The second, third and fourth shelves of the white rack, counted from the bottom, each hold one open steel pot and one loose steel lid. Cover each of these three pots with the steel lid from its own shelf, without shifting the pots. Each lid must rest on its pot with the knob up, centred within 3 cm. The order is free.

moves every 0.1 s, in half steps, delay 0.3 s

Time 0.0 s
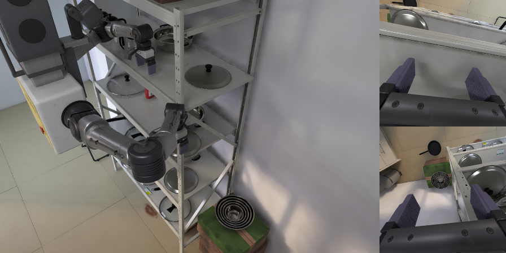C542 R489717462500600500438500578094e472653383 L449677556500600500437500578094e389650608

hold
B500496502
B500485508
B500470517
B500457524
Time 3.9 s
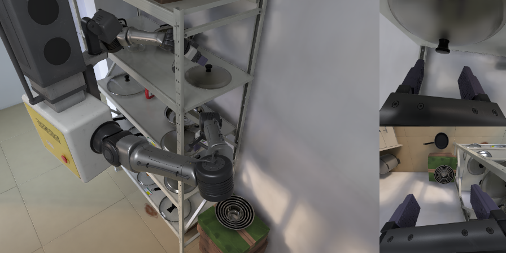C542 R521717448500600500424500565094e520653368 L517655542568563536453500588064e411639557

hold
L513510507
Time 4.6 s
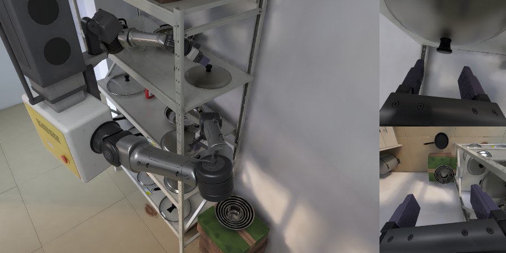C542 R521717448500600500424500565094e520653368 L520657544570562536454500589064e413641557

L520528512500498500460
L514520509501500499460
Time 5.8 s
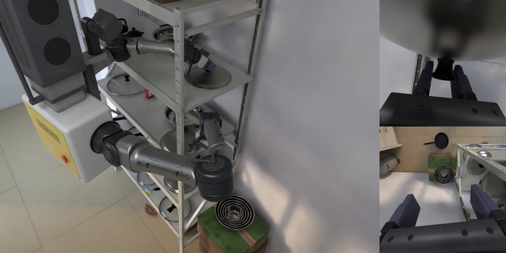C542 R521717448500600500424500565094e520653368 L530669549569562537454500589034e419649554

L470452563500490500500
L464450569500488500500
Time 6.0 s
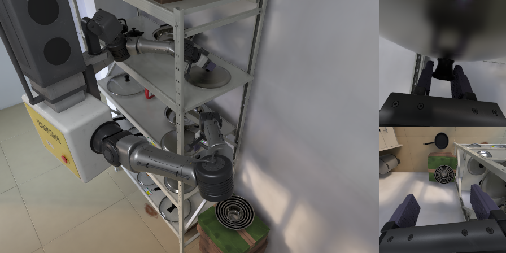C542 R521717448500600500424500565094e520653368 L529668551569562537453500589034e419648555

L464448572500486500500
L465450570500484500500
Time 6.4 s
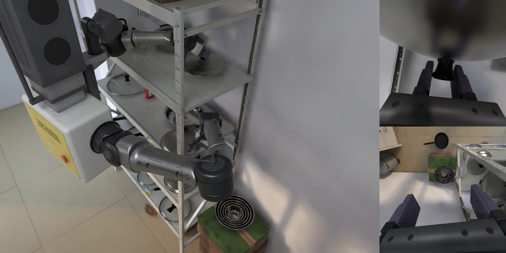C542 R521717448500600500424500565094e520653368 L522658565566562542447500585034e413644559

L481476538500490500500
L490488518
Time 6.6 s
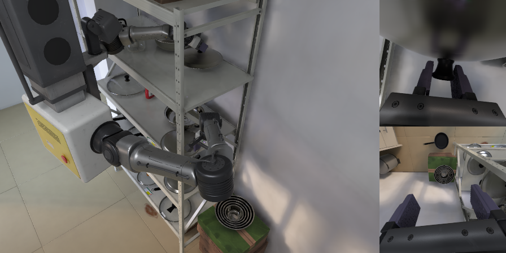C542 R521717448500600500424500565094e520653368 L518653572564562546442500581034e410642560

hold
hold
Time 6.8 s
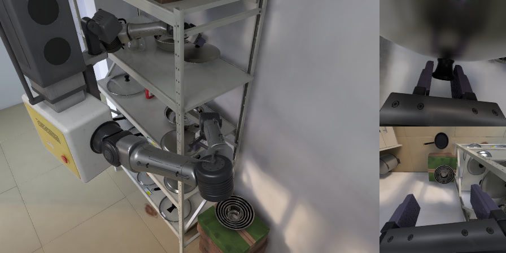C542 R521717448500600500424500565094e520653368 L516650577562562548439500579034e408641561

hold
L493498515500498500500
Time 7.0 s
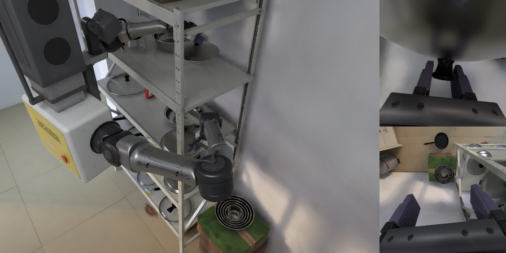C542 R521717448500600500424500565094e520653368 L515649579561562549437500578034e408640561

L483500534500496500500
L470500558500492500500
L461502575500490500500
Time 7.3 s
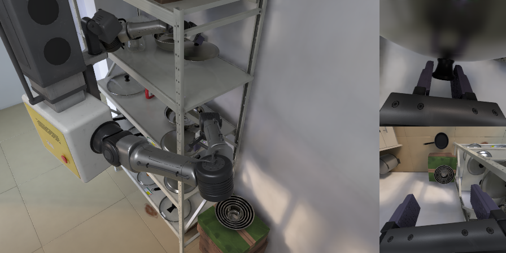C542 R521717448500600500424500565094e520653368 L515649579561562549437500578034e408640561

L455500589500486500500
L451500593500486500500
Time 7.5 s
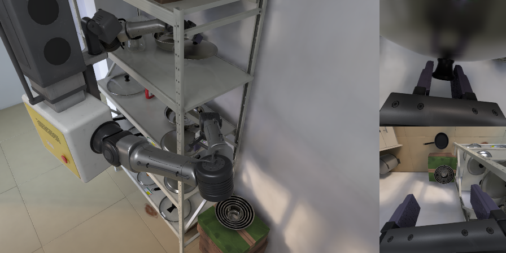C542 R521717448500600500424500565094e520653368 L512649584560562550435500576034e406640562

L451500593500486500500
L449502594500486500500
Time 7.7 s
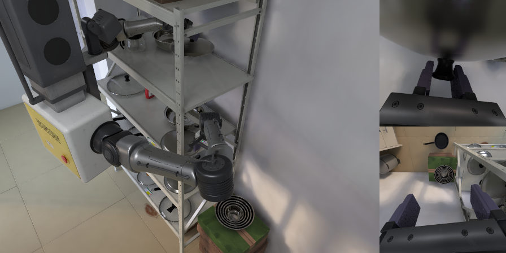C542 R521717448500600500424500565094e520653368 L508649592558562553432500574034e403641565

L449502594500486500500
L449500594500486500500
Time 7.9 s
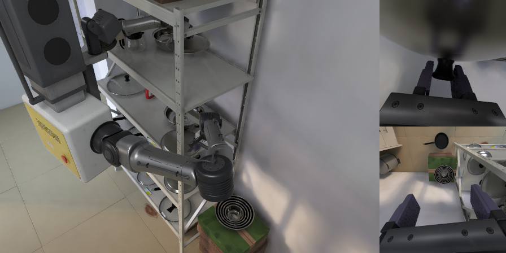C542 R521717448500600500424500565094e520653368 L503649602555562556429500570034e400641567

L449500594500484500500
L452500591500486500500
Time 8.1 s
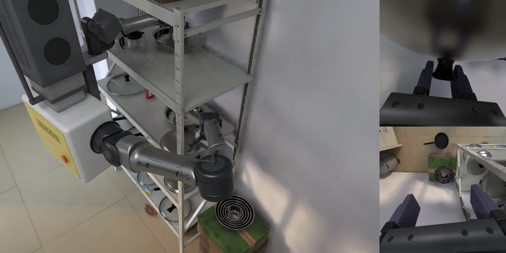C542 R521717448500600500424500565094e520653368 L497649612552562559425500566034e397642570

L457502582501488501500
L465506565500492500500
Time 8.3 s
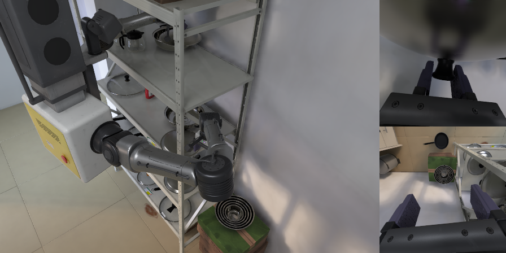C542 R521717448500600500424500565094e520653368 L492649623549562561422501562034e395643571

L478512541
L488516520
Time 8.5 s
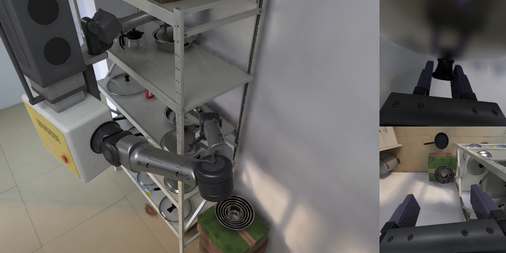C542 R521717448500600500424500565094e520653368 L487649632546562563419500558034e394644572

L497518506
L500516500
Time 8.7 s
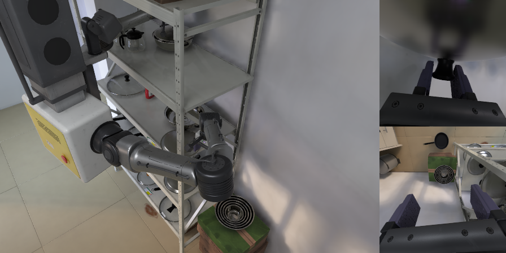C542 R521717448500600500424500565094e520653368 L483650638544563564417500556034e394645572

L500510500
L500504500500500500530
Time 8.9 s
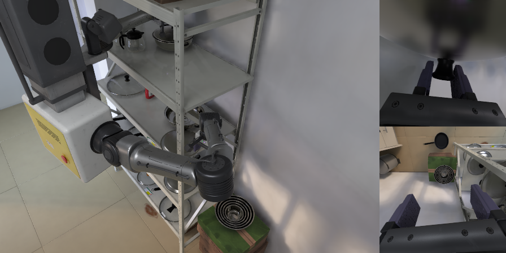C542 R521717448500600500424500565094e520653368 L483652640544562565417500556034e393646573

hold
hold
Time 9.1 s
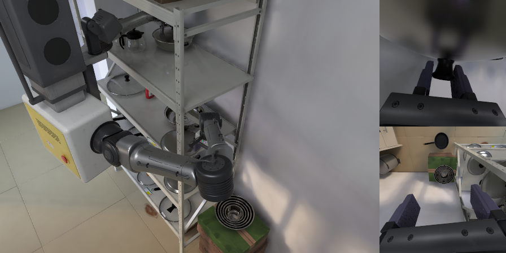C542 R521717448500600500424500565094e520653368 L483654640544562565417500556034e393647574

hold
hold
hold
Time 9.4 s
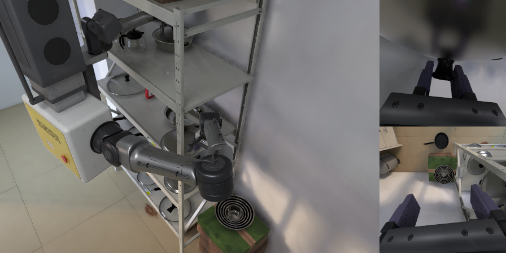C542 R521717448500600500424500565094e520653368 L483654640544562565417500556034e392647574

hold
hold
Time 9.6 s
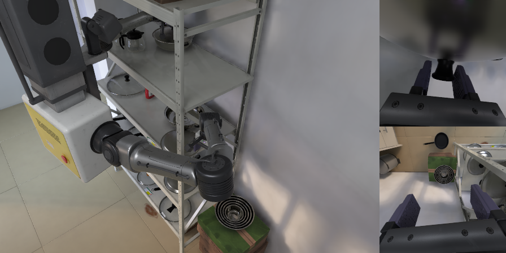C542 R521717448500600500424500565094e520653368 L483654640544562565417500556045e392647574

hold
hold
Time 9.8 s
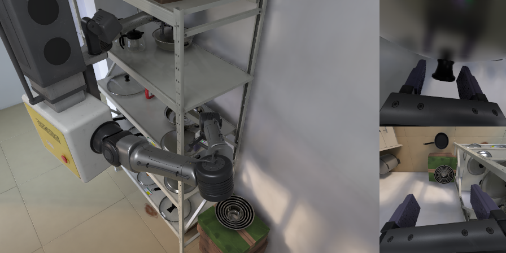C542 R521717448500600500424500565094e520653368 L483654640544562565417500556063e392648574

L490492482
L478486460497502503500
L463486433493506507500
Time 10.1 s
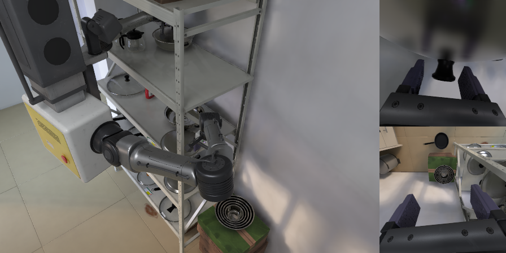C542 R521717448500600500424500565094e520653368 L483654640544562565417500556064e392648574

L457494410489510508500
L453504398484512510500
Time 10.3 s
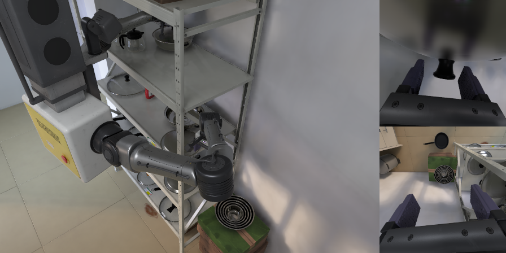C542 R521717448500600500424500565094e520653368 L481653637544563564417500556064e391647575

L455510393483512514500
L455516391480514517500
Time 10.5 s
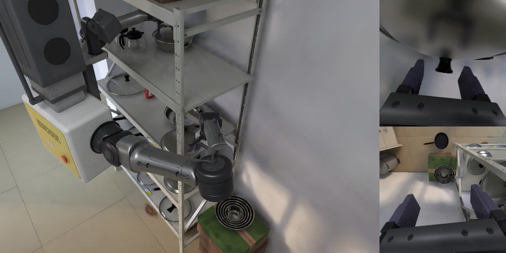C542 R521717448500600500424500565094e520653368 L477652629544566561419500558064e384645576

L455520391480514517500
L456524392480514517500
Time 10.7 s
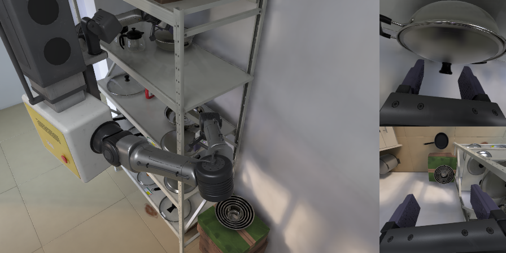C542 R521717448500600500424500565094e520653368 L472653618544570556421500562064e376644578

L456526392480516520500
L457526391480516520500
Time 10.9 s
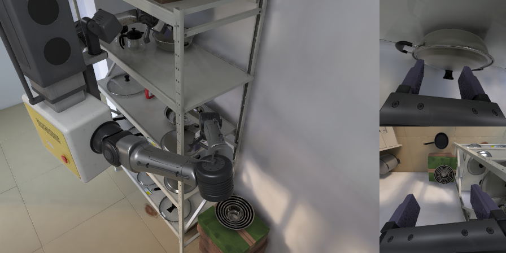C542 R521717448500600500424500565094e520653368 L467654607542577549425500566064e371643579

L457526391480516522500e484492498
L457528391480518522500e489490497
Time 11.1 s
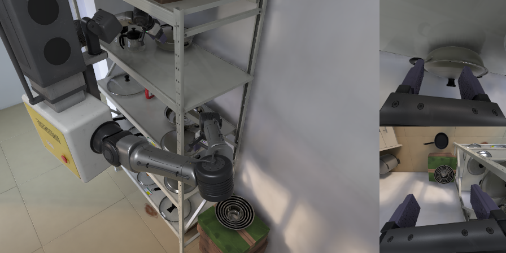C542 R521717448500600500424500565094e520653368 L463657596540582541428500570064e367642580

L457528391480518522500
L457530391481518524500
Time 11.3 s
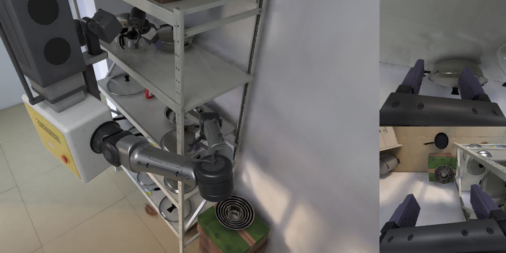C542 R521717448500600500424500565094e520653368 L458660584536587533432500574064e364642580

L459530392483518525500
L459530392483518525500
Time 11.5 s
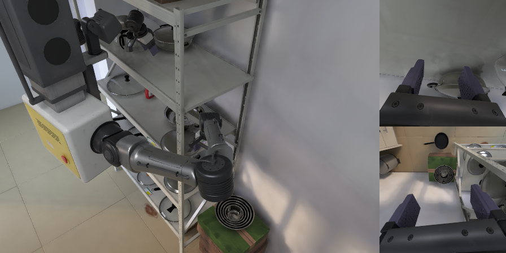C542 R521717448500600500424500565094e520653368 L454663573531592525437500578064e363641580

L459530392483518525500e523494495
L459532392484518527500e528490492
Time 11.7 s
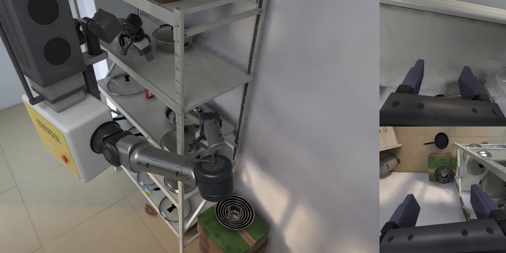C542 R521717448500600500424500565094e520653368 L449666561524595518442499582064e363641580

L459534395484518527500e534494492
L463544408487518524500e537506495
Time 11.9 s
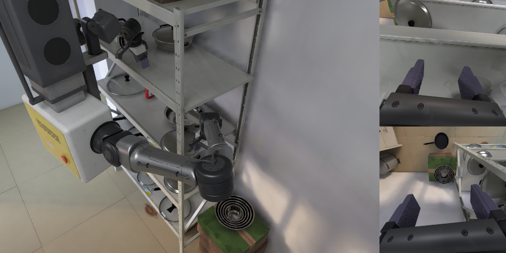C542 R521717448500600500424500565094e520653368 L445669550516598511448499585064e365641580

L464556423490522521500e534518500
L467578446493526515500e527534507
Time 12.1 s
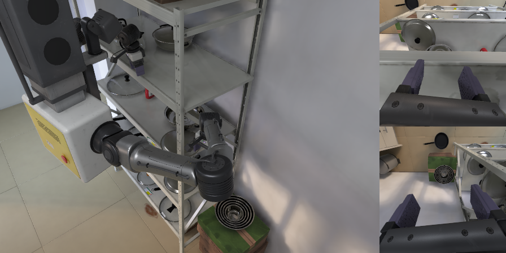C542 R521717448500600500424500565094e520653368 L440673539507600505453499588064e367640579

L471598464496528510500e521552516
L475608480497530503500e514562517
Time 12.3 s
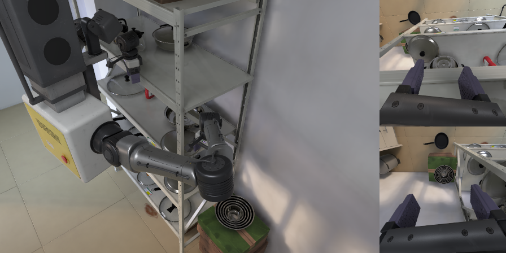C542 R521717448500600500424500565094e520653368 L436678529499600501460499592064e371640578

L480610488499530499500e508564517
L484610496500528497500e503566517
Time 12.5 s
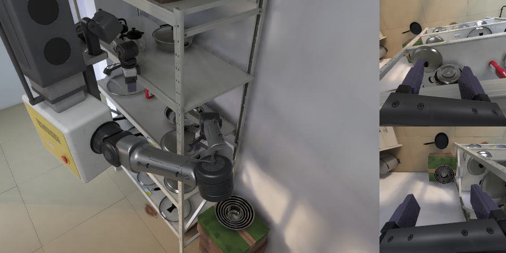C542 R521717448500600500424500565094e520654368 L433687525494600499469499595064e374643579

L490612498500528494500
L494612503500530492500
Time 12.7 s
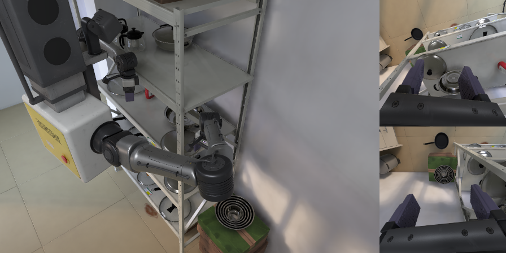C542 R521717448500600500424500565094e520653368 L430698523494600499480500598064e375650581

L500610506500530489500
Re500498500 L508610509500528486500e490574507
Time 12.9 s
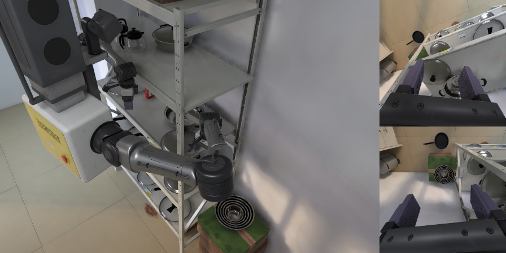C542 R521717448500600500424500565094e520653368 L429710522495600500490500600064e376657582

Re500498500 L515610510499528482500e484574504
L524606513496528479500e479576501
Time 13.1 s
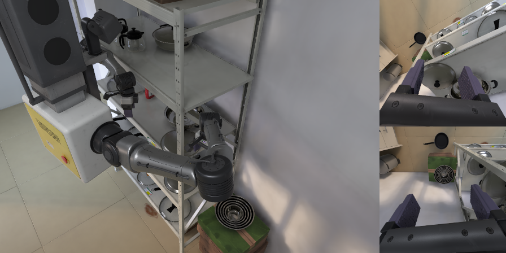C542 R521717448500600500424500565094e520654368 L428722523498600500501500600064e376666584

L532602513496526476500e476572501
L545590515493522473500
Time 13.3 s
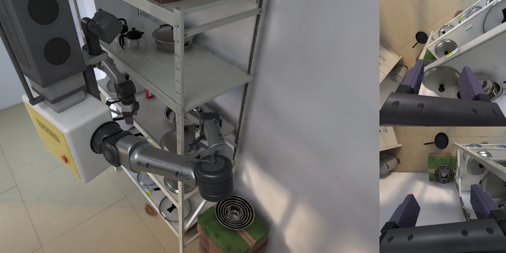C542 R521717448500600500424500565094e520653368 L429734524504600500512500599064e375674585

L555574513490520470500
L566556513490516467500
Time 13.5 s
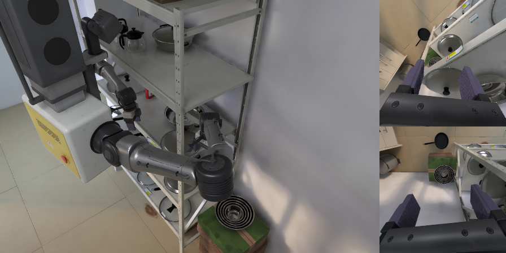C542 R521717448500600500424500565094e520653368 L432746525512599497522500597064e373682585

L578538514489512466500
L586518514486506463500
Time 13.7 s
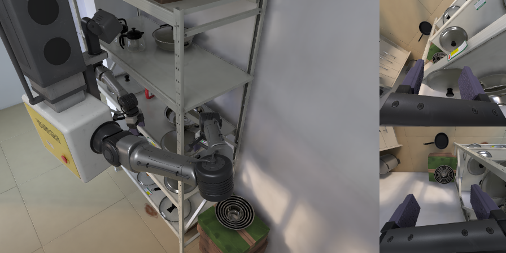C542 R521717448500600500424500565094e520653368 L437755526521598493530500595064e371689585

L592502511486502463500
L595486508485500464500
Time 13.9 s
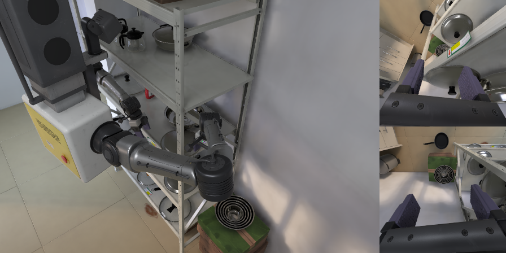C542 R521717448500600500424500565094e520653368 L444761527532594488536500593064e369695584

L600470508485496464500
L603458508486492466500
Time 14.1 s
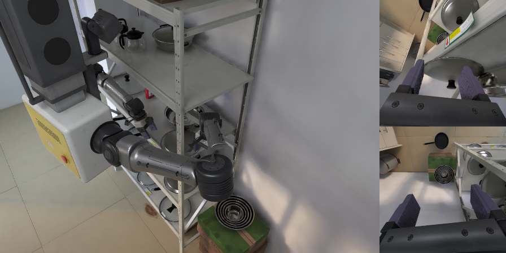C542 R521717448500600500424500565094e520653368 L453763529543588482538500593064e369699583

L598452505488492467500
L578456505490492473500
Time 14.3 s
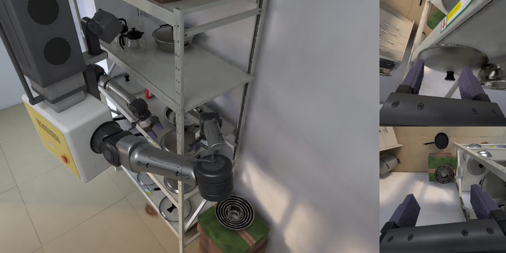C542 R521717448500600500424500565094e520653368 L463761529554581478538500593064e371702582

L552464505493492482500
L530478502
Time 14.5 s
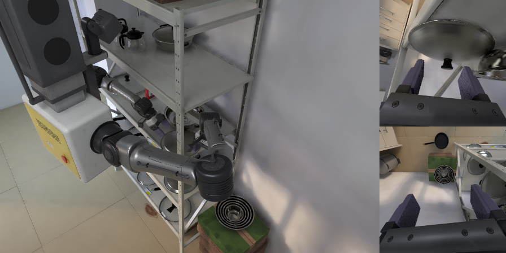C542 R521717448500600500424500565094e520653368 L474757530564573476536500593064e374704581

L513490502499498496500
hold
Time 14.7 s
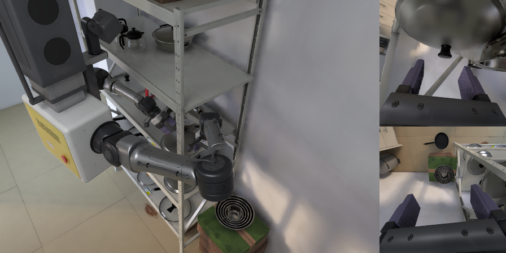C542 R521717448500600500424500565094e520653368 L481753530570567475533500594064e377706579

hold
L511508497
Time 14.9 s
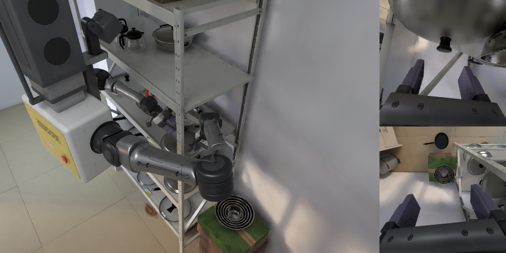C542 R521717448500600500424500565094e520653368 L483751530572565476532500595064e378707579

L526522492
L540538486
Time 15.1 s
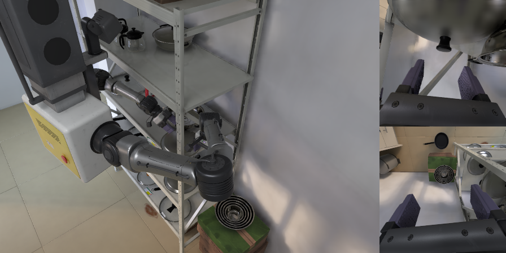C542 R521717448500600500424500565094e520653368 L483751530573564476532500595064e378707579

L545546484
L541546485
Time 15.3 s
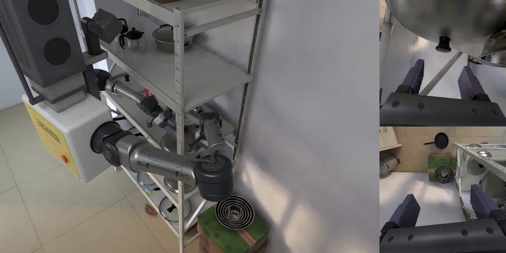C542 R521717448500600500424500565094e520653368 L485752530573564476532500595064e379707578

L531538489500500500460
L520528495500500500460e521506488
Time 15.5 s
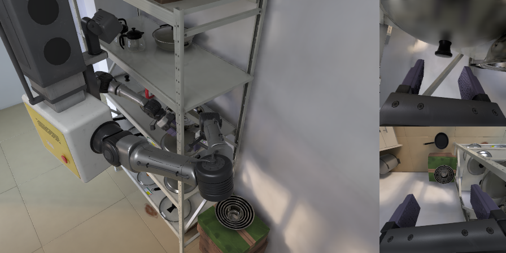C542 R521717448500600500424500565094e520653368 L489757528573564476532500595064e383710576

L514520497500500500460e520498492
L508510500500500500460e511496497
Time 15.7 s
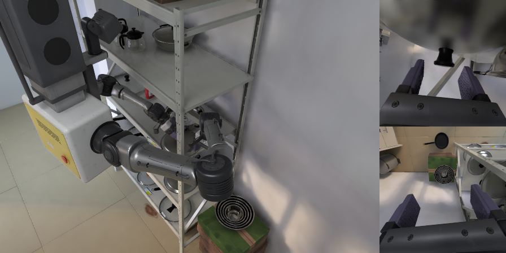C542 R521717448500600500424500565094e520653368 L494762527573564476532500595064e388712573

L501504499500500500460e504498499
L499500499500500500460
